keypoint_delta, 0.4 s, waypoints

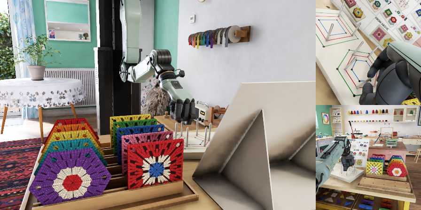R 89 233 783, 0 100 0, 51 0 -86, 4, tips 22 40 129, 24 73 131, 8 52 87, -13 48 77. Camera 304, 0 20 98, 100 -2 0

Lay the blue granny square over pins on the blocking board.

R500490500498501504502501496t500500500i500500500m500500503r500500501
